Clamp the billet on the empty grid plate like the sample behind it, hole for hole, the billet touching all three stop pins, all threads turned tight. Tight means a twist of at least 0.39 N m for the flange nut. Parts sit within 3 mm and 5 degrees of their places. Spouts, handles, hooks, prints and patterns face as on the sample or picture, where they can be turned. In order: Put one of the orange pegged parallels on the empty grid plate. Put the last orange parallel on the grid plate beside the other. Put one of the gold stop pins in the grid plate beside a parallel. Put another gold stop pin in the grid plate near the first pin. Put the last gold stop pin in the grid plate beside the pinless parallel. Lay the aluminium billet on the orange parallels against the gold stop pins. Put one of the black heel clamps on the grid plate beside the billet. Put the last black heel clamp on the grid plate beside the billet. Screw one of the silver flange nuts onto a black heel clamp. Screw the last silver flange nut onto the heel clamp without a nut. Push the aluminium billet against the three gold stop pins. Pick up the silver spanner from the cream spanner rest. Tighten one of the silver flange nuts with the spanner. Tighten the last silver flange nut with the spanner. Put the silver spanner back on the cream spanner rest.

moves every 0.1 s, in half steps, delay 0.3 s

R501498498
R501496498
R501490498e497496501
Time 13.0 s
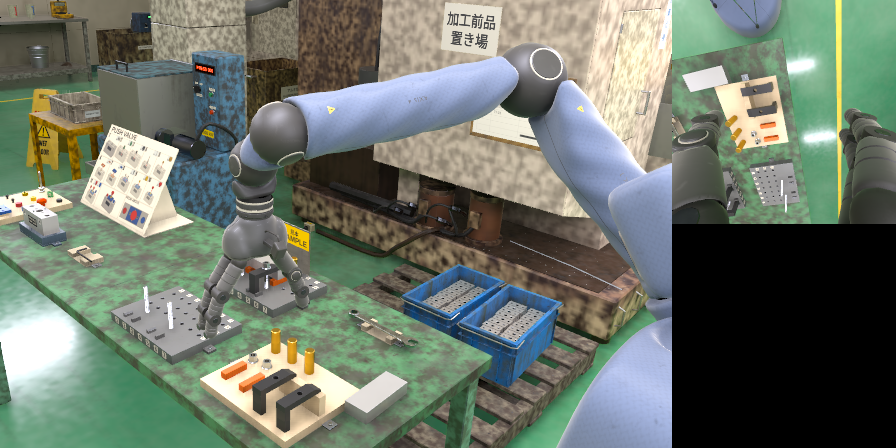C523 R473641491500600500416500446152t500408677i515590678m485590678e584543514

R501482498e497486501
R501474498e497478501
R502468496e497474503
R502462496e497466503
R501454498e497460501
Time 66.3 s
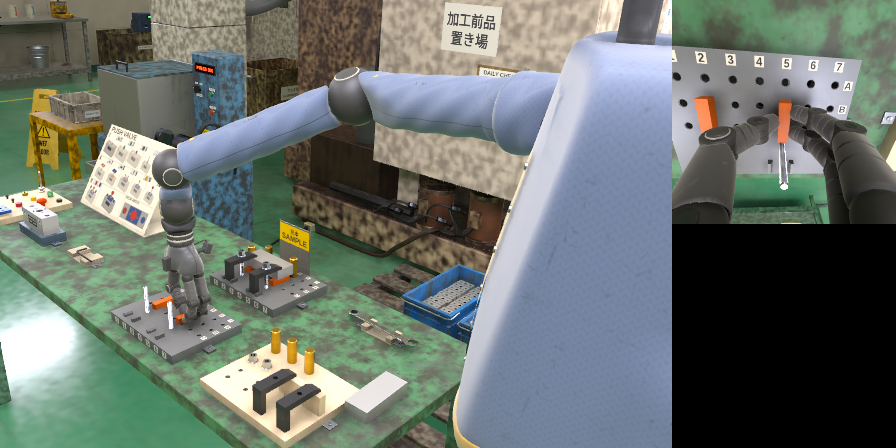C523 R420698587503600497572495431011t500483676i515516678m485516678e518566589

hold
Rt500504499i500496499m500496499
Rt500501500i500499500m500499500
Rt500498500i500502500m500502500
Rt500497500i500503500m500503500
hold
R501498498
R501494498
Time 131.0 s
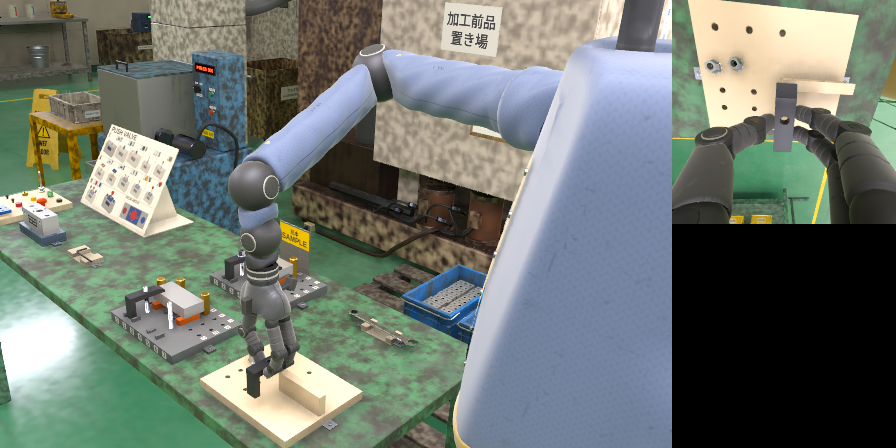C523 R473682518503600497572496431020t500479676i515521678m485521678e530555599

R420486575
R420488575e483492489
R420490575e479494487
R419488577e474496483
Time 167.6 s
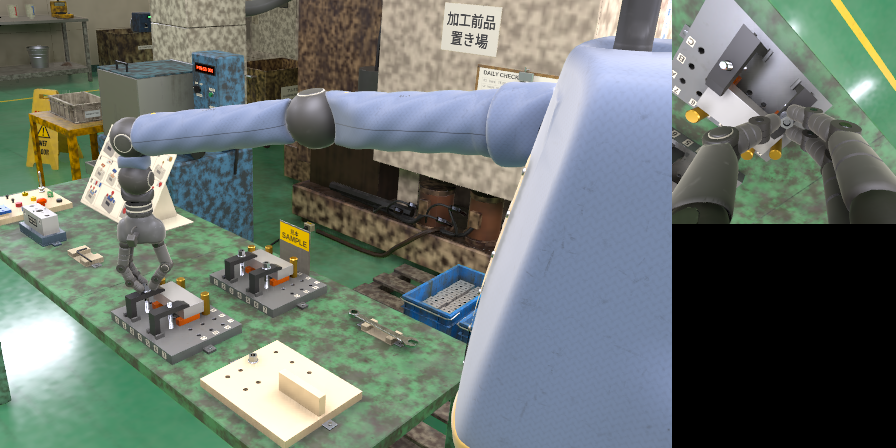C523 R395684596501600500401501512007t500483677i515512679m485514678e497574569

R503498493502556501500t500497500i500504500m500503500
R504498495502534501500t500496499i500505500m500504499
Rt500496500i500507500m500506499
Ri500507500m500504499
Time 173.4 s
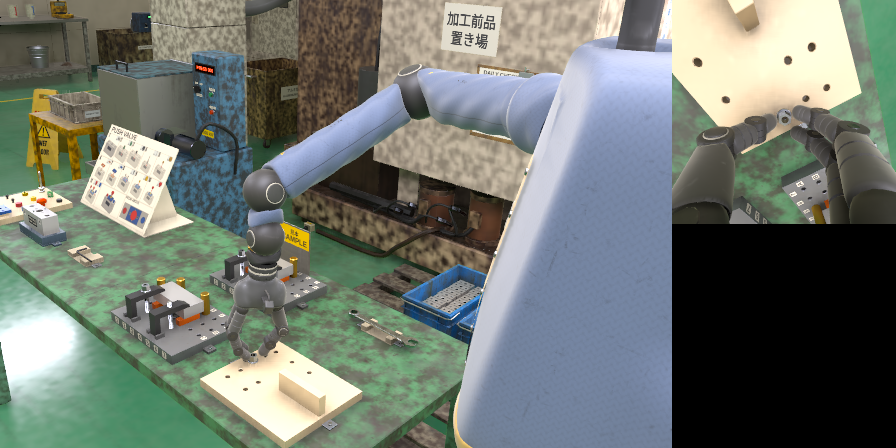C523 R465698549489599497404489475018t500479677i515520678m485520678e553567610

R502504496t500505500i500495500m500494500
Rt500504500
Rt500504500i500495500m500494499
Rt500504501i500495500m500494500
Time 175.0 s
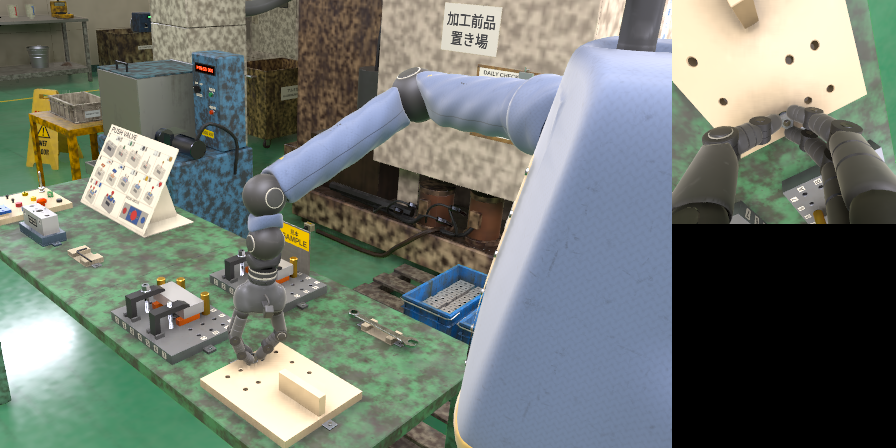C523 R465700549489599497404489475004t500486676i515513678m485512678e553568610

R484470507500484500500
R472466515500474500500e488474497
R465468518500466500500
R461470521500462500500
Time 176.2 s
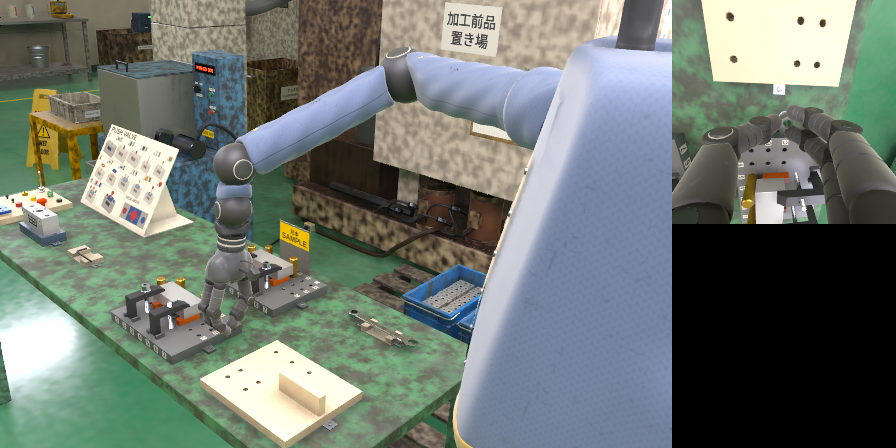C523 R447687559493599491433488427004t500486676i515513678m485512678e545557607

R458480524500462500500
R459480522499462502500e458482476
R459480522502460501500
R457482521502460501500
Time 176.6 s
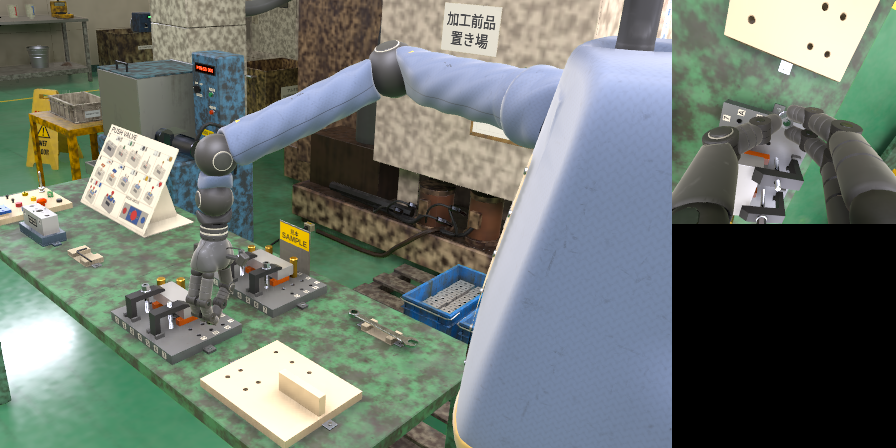C523 R439684564496599489457488410004t500486676i515513678m485512678e538554604

R457488521502460501500
R456484523499462502500
R458484524500462500500
R458484524502460501500
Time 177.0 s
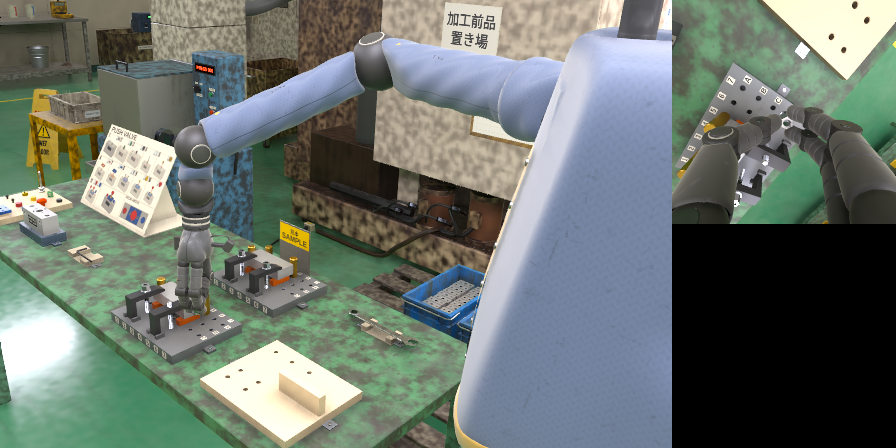C523 R430681569499599488484488402004t500486676i515513678m485512678e530549599

R455486521502460501500
R457490521502462501500e443492453
R459494522502464501500e444494451
R469502518502476501500
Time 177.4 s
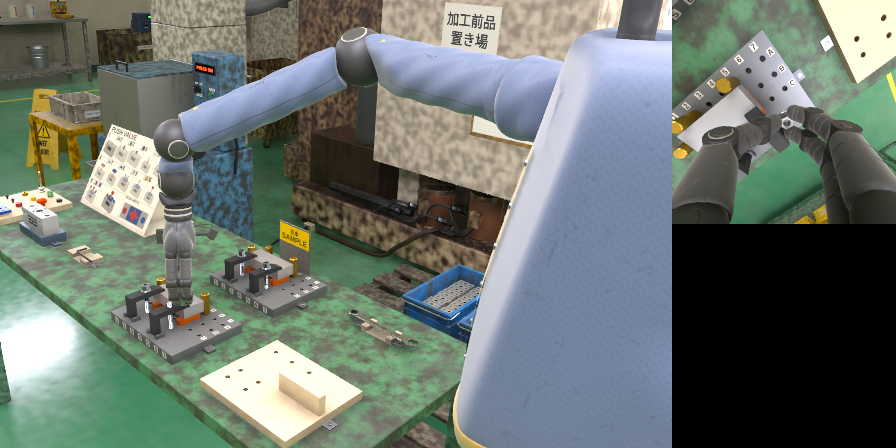C523 R420679575502599489513488402004t500486676i515513678m485512678e520546592

R478502511500490500500
R492508503
R497502501502500501500
hold
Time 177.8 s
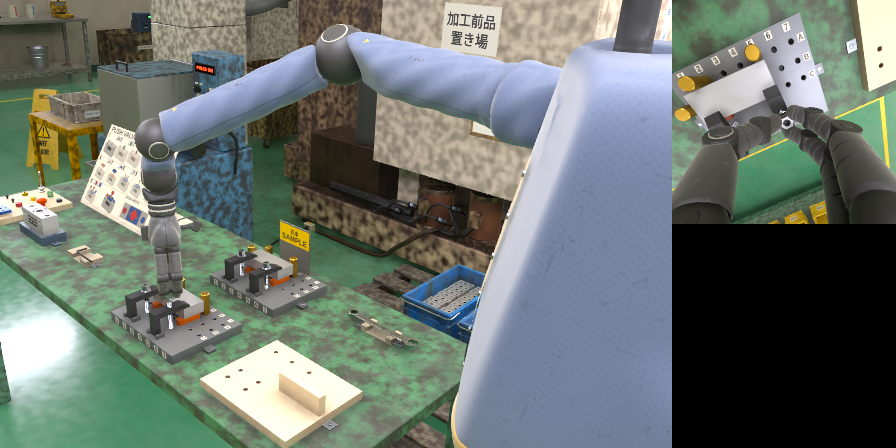C523 R412679579504599489533489406004t500486676i515513678m485512678e511544584

hold
hold
R502502494
R502508494
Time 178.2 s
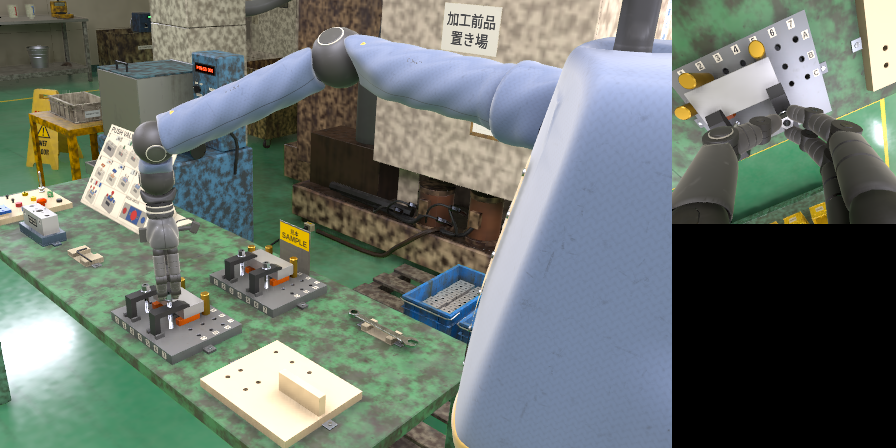C523 R412680580504599490534489407004t500486676i515513678m485512678e509545582

R502512494
R502510496
R502510496
R502508496
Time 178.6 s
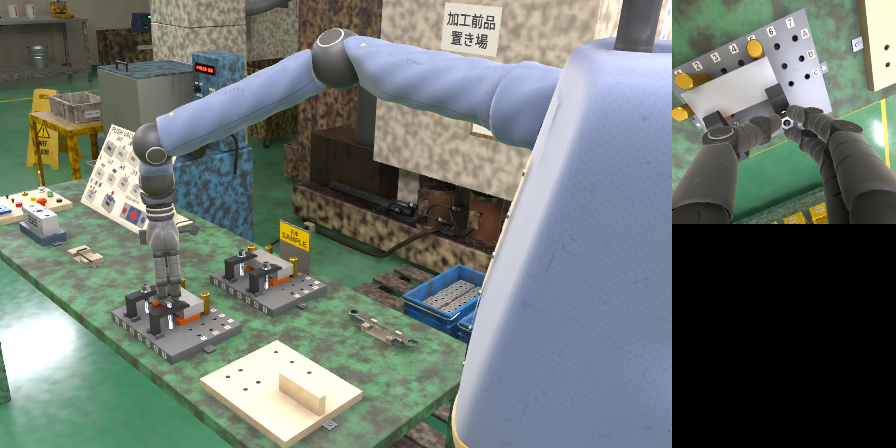C523 R412681579504599490534489406004t500486676i515513678m485512678e509546582

R503504497500512500500
R503502497500530500500
R505502498500558500500
R506502496500580500500
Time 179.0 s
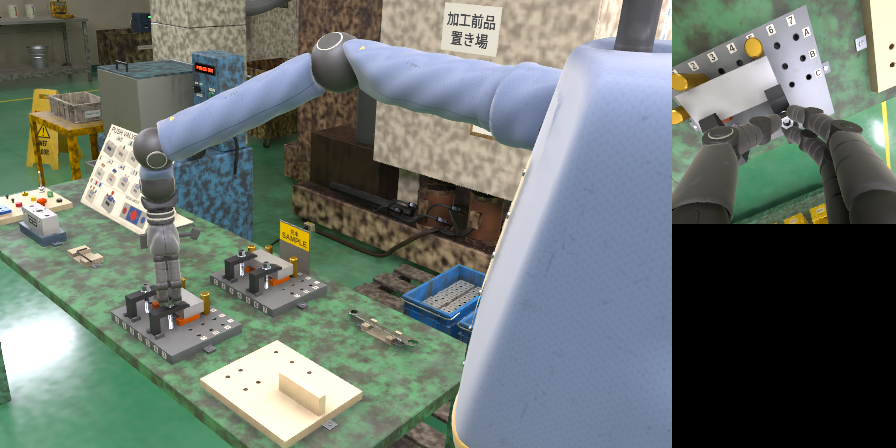C523 R412683579504599490533489406003t500486676i515513678m485511678e508548582

R508502497500592500500e537540532
R507502494500594500500
R507502492502596501500
R507502492500594500500e530538523
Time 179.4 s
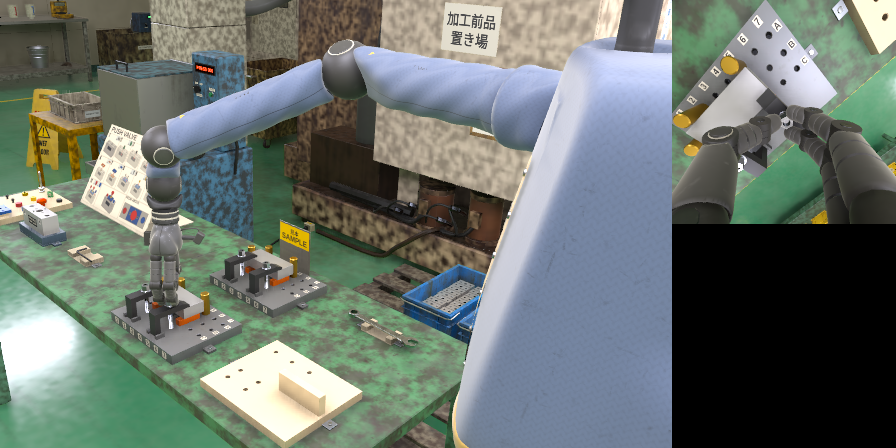C523 R412683579499599488490488401003t500486676i515512678m485511678e514552587

R506502491501594498500e521536513
R506502490501594498500e518534509
R505504489500594500500e514534508
R505504489500594500500
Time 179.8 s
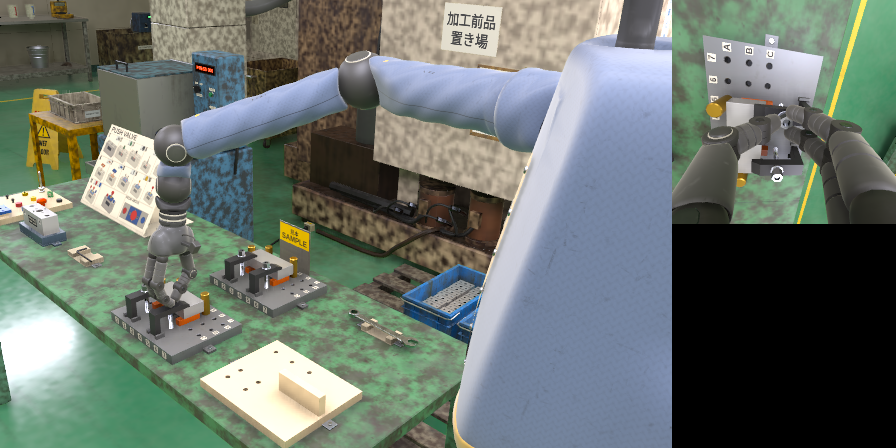C523 R413683579492599492431488429004t500485676i515512678m485511678e522558594

R505502489501594498500
R503504488501594498500
R501504487500594500500e489534489
R501504487500594500500t500505499i500497499m500496499e484530485
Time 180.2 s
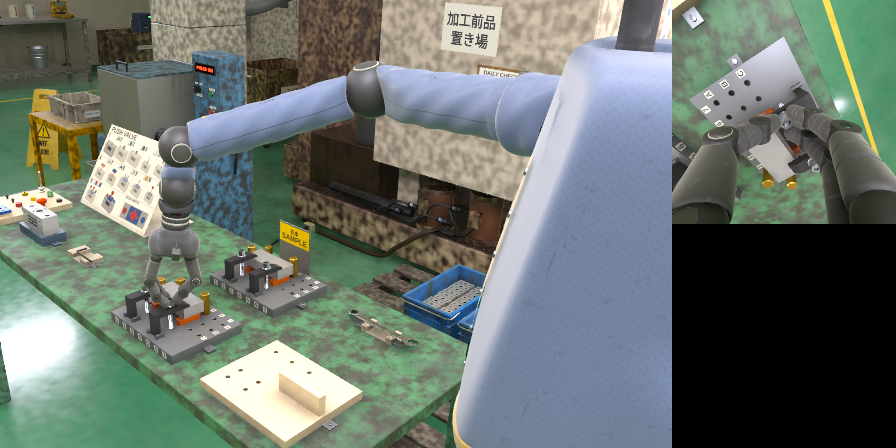C523 R413683578488599499401488488004t500485676i515512678m485511678e526564596

R500504489500594500500t500502500i500499500m500499500e475524481
R498504488499588497500t500499500i500501500m500501500
R497502490499570497500t500497500i500502500m500502500
R499502493500546500500t500496500i500503500m500503500
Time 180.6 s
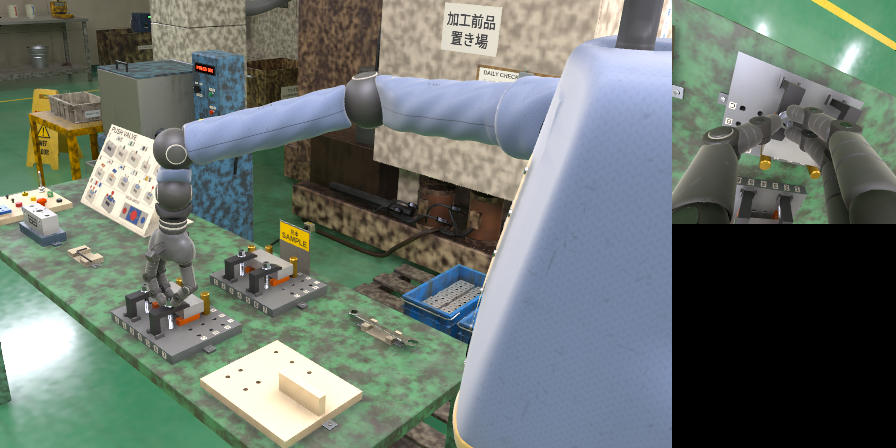C523 R413683578489599506415488552004t500486676i515512678m485512678e525569595

R502500496502524501500t500496500i500504500
Ri500504500m500502500
R502496496500502500500t500499500m500501499
Ri500502500
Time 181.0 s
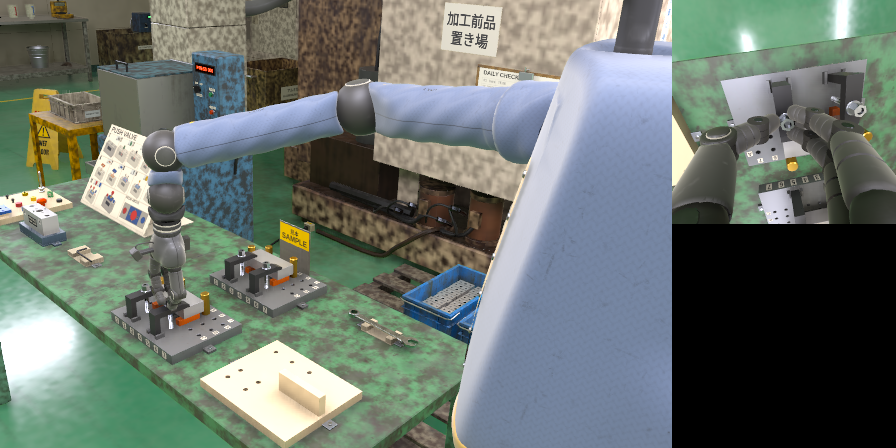C523 R413684577493599509445488583010t500483676i515514678m485516678e522572592

Rt500498500i500505500m500505499
R503498499500494500500t500497500m500505500
R504496500500484500500
R504496502498464499500t500498500
R504496502496444498500
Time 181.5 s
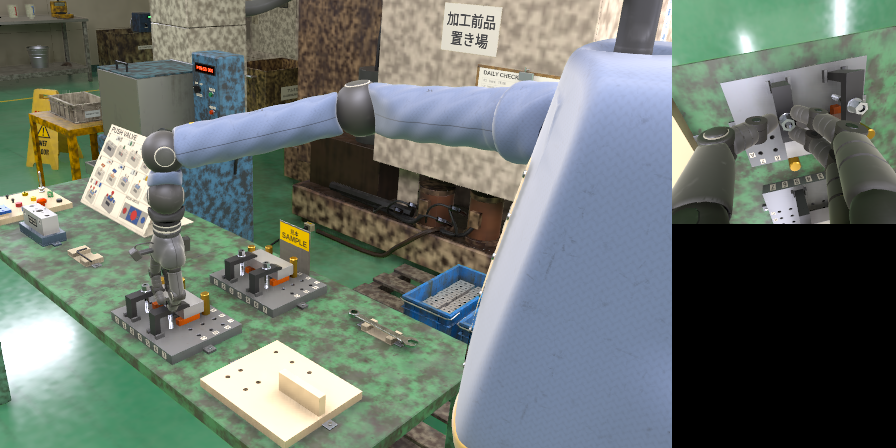C523 R413684577493599510447488584015t500481676i515518678m485518677e521573592

R504496502497438497500e501486503
R503496499499444497500
R501496498498448499500
R503496499498450499500
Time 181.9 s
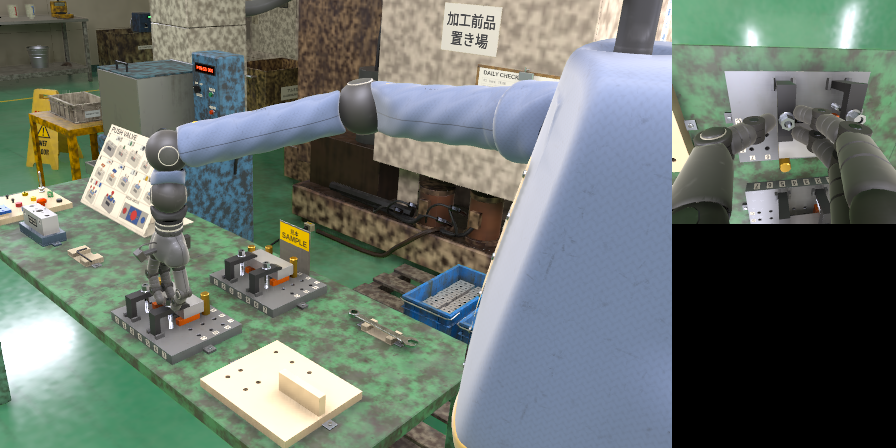C523 R413684577492599507428490569022t500478676i515522678m485522678e523572593

R502496501499450497500
R502496501499450497500
R500496500499450497500e492486493
R501496498499450497500
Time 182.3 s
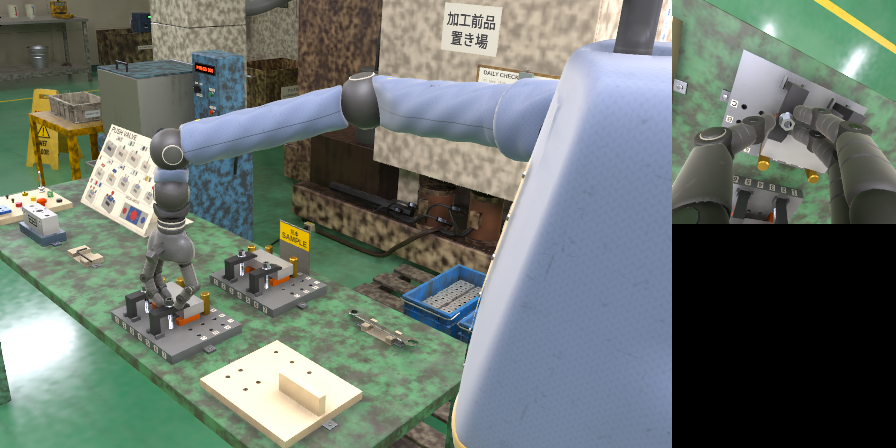C523 R414684578492600503407491536022t500477676i515522678m485522678e524569594

R499494497501450498500
R502498501501450498500
R501496503501448498500
R502496501501448498500e483486489
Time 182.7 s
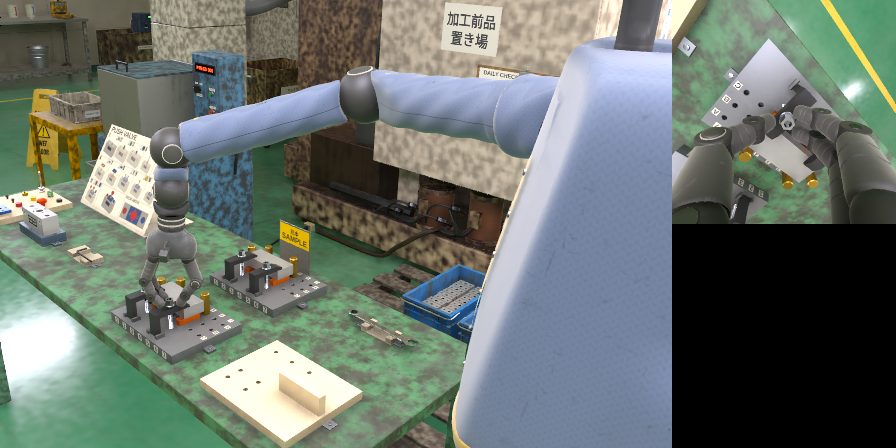C523 R414684578493600499400493500022t500477676i515522678m485522678e523566593

R501496498501450498500
R498494499501450498500
R499496497501450498500
R499498497501450498500
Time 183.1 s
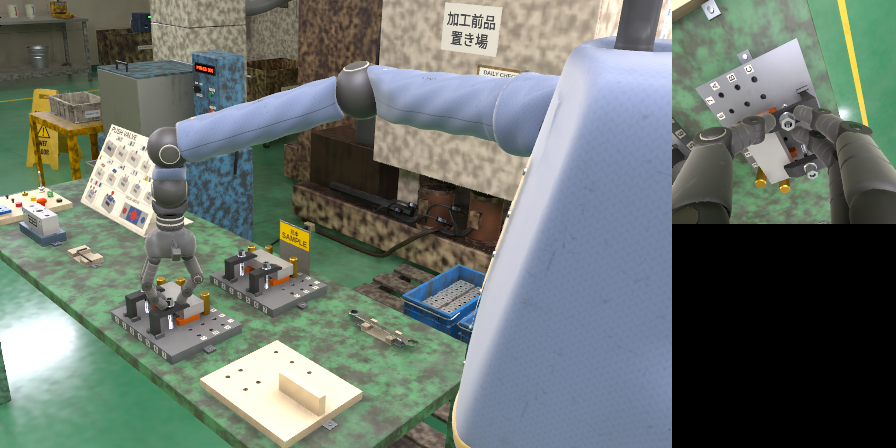C523 R414684579495600498407495464022t500477676i515522678m485522678e521563592

R500496500501450498500e479484483
R500496500501450498500
R498494499503450499500
R499496497503450499500
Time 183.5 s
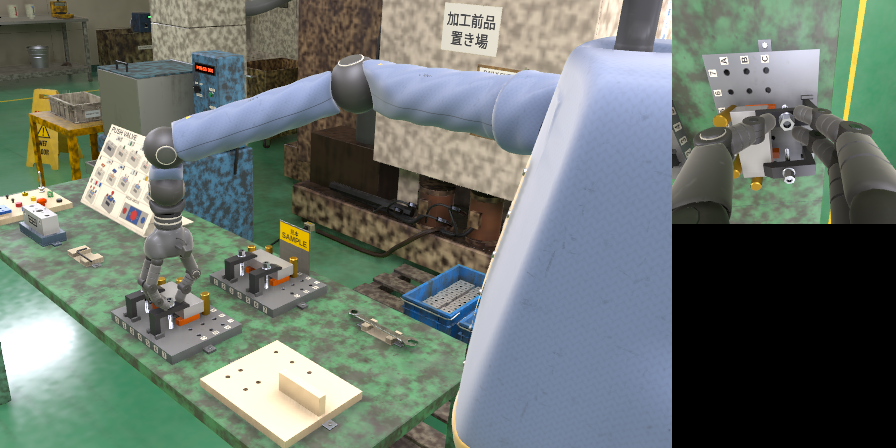C523 R413684579497600497426496433022t500477676i515522678m485522678e518560590

R499494497503448499500
R499496497503448499500
R501498498502450501500
R499496497502448501500e484486487
